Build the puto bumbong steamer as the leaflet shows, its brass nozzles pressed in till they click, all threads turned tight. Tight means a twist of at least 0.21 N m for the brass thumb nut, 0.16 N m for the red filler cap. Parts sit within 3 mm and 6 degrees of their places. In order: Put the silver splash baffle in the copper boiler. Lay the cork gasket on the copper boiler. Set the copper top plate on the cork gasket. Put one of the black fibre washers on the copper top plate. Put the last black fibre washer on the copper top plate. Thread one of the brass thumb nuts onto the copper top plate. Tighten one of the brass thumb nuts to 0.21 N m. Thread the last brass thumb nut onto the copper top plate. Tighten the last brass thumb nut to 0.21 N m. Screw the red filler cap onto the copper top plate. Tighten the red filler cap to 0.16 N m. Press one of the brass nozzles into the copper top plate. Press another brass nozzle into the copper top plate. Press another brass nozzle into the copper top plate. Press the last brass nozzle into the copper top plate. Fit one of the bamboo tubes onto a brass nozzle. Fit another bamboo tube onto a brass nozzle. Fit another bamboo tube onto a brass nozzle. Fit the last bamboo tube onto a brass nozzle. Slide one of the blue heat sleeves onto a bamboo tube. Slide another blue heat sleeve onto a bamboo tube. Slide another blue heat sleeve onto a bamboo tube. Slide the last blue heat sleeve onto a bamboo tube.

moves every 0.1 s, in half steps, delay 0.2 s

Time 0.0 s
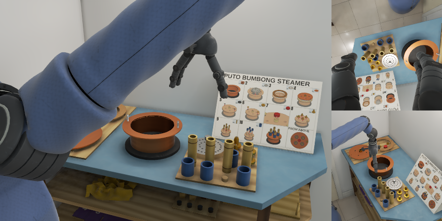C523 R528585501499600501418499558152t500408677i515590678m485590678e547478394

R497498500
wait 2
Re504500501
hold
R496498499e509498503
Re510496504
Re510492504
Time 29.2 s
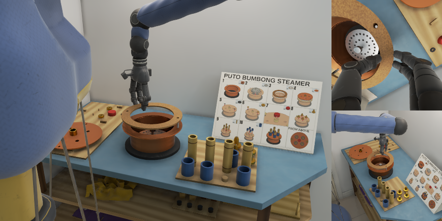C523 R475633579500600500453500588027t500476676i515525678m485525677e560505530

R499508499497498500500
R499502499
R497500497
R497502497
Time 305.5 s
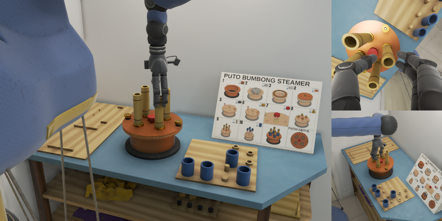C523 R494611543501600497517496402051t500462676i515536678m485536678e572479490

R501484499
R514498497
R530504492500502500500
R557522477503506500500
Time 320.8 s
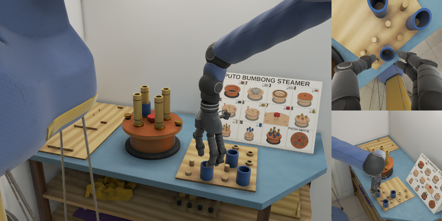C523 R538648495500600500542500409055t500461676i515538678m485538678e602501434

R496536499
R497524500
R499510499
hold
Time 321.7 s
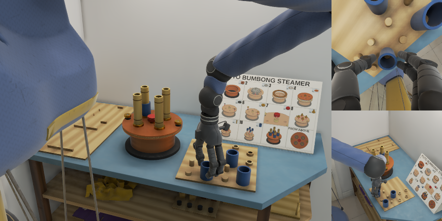C523 R538658496500600500542500409055t500461676i515538678m485538678e600507436

Rt500505500i500495500m500496500
Rt500505500i500495500m500496500
Rt500505500m500496500
Rt500499500i500501500m500496500
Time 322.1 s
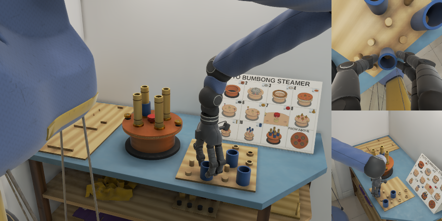C523 R538658496500600500542500409044t500467676i515532678m485534678e600507436

Rt500502500i500498500m500499500
Rt500506498i500495499m500497499
Rt500511497i500492498m500495498
R497488500t500509497i500494498
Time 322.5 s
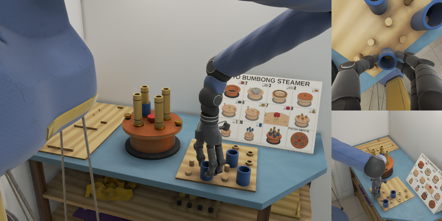C523 R538658496500600500542500409041t500467677i515531678m485531678e600507436

R497470500i500493498m500494499
R494448500500498500500t500509498e508468488
R493424502500496500500i500492498m500493499e508454488
R482406510500490500500
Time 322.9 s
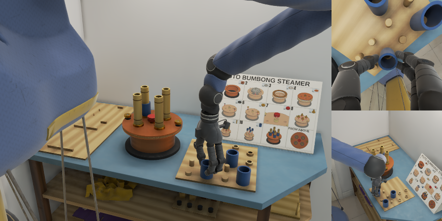C523 R538655496500600500542500409039t500470676i515530678m485531677e601506435

R465392522499476499500
R449388537499464499500
R433394547497454500500e480440567
R422402553497448500500e471436583
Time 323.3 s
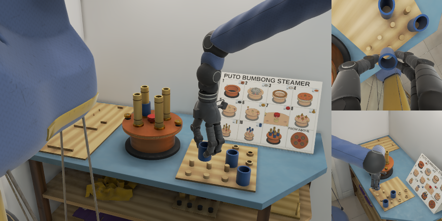C523 R534636498500600501551501414038t500470676i515530678m485531678e602495435

R415408560499442501500e464440587
R411416561497438500500
R410420563499436499500
R405428564500434500500
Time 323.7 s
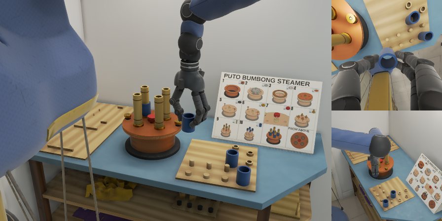C523 R519614510500600500580500440038t500470676i515530678m485531678e595481453

R401434566499432501500e437452592
R400442567499430501500e427452594
R401454569499432501500e428464587
R410470563500436500500e431478578
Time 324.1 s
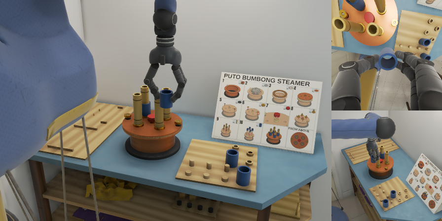C523 R501600522501600500598499480038t500470676i515530678m485531678e582469475

R423490551501448501500e439492564
R447508532501464501500
R472518518501480501500
R487520505501492501500
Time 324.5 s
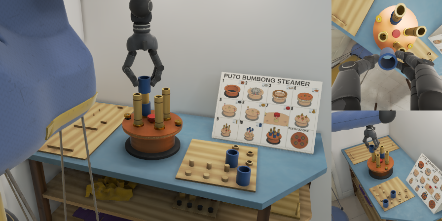C523 R479592538501600500594499533038t500470676i515530678m485531678e566463494

hold
hold
hold
hold
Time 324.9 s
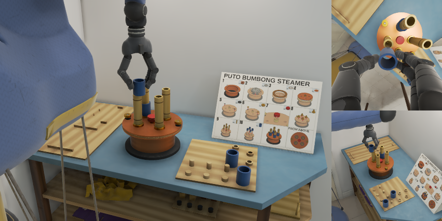C523 R476596541500600500591500542038t500470676i515530678m485531678e562465498

R490500513
R485502527500500497500
R484504529
R485506524
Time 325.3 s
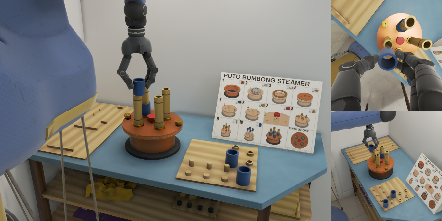C523 R475596542500600500591500542038t500470676i515530678m485531678e562466498

R489506514
R493504507
hold
R496502499
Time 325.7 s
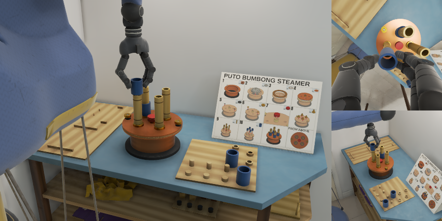C523 R473597548501600500591499542038t500470676i515530678m485531678e558467502

R496502499
R497502500
R499504499
R497506497
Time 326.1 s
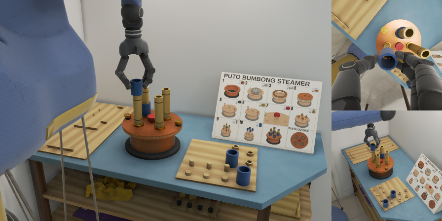C523 R473598548501600500591499542038t500470676i515530678m485531678e557467503

R497504497
R497506497
hold
hold
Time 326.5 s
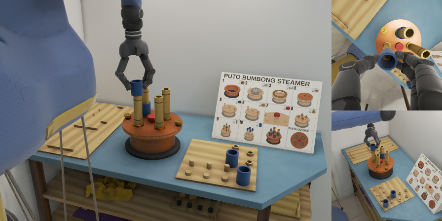C523 R473599548501600500591499542038t500470676i515530678m485530677e557468503

hold
Rt500508498i500494499m500494499
R496500499
R496514499
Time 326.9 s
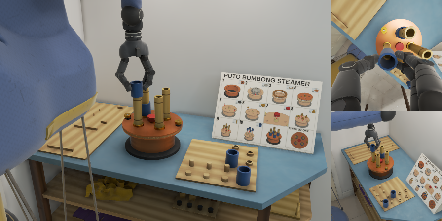C523 R473600548501600500591499542038t500470676i515530678m485530678e557469503

R499532499
R499550499
R499562499
R497566497e493546510
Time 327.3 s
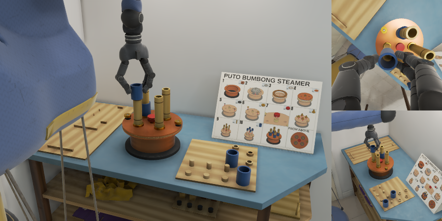C523 R473603548501600500591499542038t500470676i515530678m485531678e557472504

R496566496
R497562497t500509498i500492499m500493498
R497558497
R499544499i500492498
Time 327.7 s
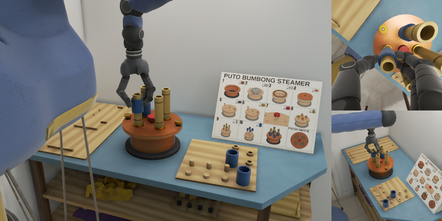C523 R473619548501600500591499542038t500470676i515530678m485531678e556481506

R499532499t500509497
R497516497
hold
hold
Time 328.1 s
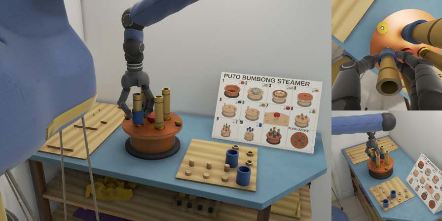C523 R473629548501600500591499542038t500470677i515530678m485530678e555489507

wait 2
Rt500506499i500495499m500495499
Rt500501500i500499500m500499500
Rt500499500i500501500m500501500
Rt500498500i500502500m500502500
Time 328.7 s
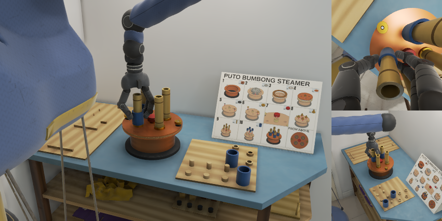C523 R473630547501600500591499542038t500470676i515530678m485531678e555490507

Rt500497500i500503500m500503500
Rt500494500i500505500m500505500
Rt500493500i500506500m500506500
Ri500504500m500504500
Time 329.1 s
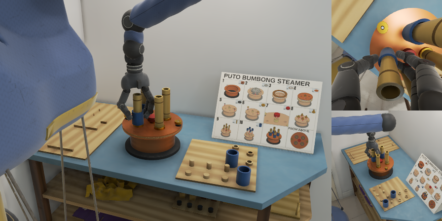C523 R473630547501600500591499542043t500467676i515533678m485533678e555490507

hold
hold
R497492500
R497476500
R499454499
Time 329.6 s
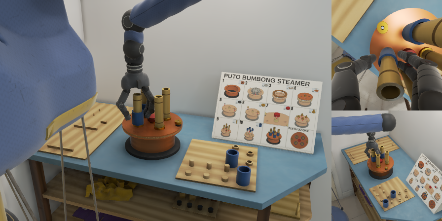C523 R473630548501600500591499542055t500461676i515538678m485538678e555490507

R497432497
R497414497e505436491
R497396500e507426487
R500394500
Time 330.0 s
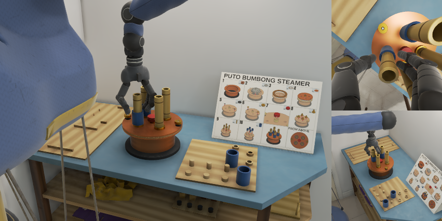C523 R473623548501600500591499542055t500461676i515538678m485538678e556484506

R511424494499504499500
R531454488499508499500
R565478476500516500500
R594492468500524500500
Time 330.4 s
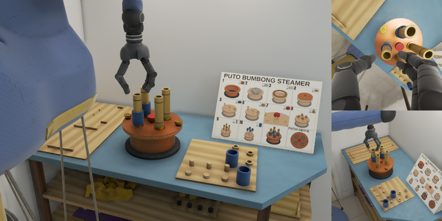C523 R474602547501600501591498542055t500461676i515538678m485538678e559469502

R611506459499528501500e581506412
R615518458499530501500
R615528458500530500500
R611534459499528499500
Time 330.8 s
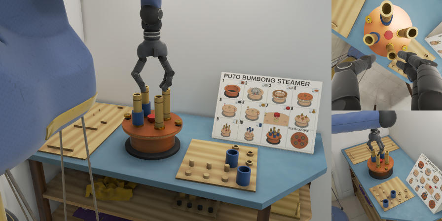C523 R493599540501600500597499526055t500461676i515538678m485538678e573468487

R609540461499528499500e559528412
R607544464501528499500e553526412
R605548462501528499500
R605552459501526499500
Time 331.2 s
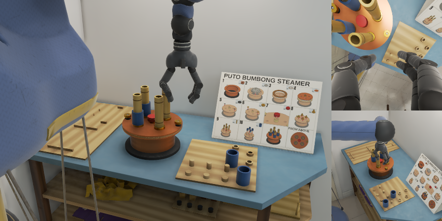C523 R519607531500600500600500504055t500461676i515538678m485538678e588473466

R604558461500526500500
R598562464500526500500e528538430
R593570467500524497500e521538443
R581574470500520497500e517542453
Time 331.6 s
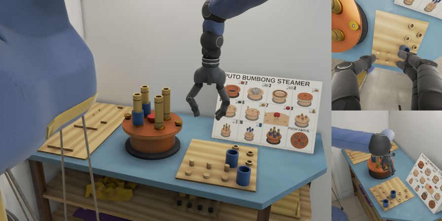C523 R543619523500600500599500483055t500461676i515538678m485538678e598481447

R560574477501516499500e509544470
R536570485501510499500
R514560491e500552494
R499540499e501548490
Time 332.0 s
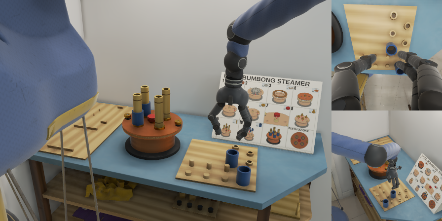C523 R560634517500600499595500469055t500461676i515538678m485538678e601489437

R496518499e501534490
R496502499e501516493
Re500500500
hold
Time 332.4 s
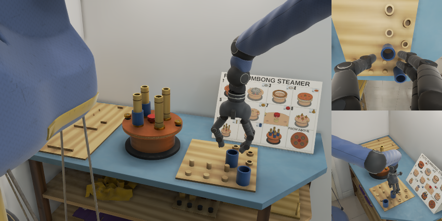C523 R563646515500600499594500466055t500461676i515538678m485538678e601498436

hold
hold
R501502501
R504508504
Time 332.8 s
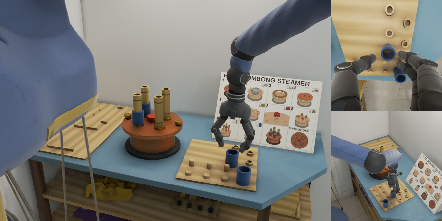C523 R563646516500600500594500466055t500461676i515538678m485538678e601498436

R503512503
R499516499
R497528497
R497540497
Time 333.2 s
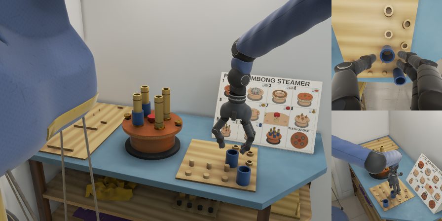C523 R564648516500600500594500466055t500461676i515538678m485538678e601499437

R497536500
R497524500
R499510499
hold
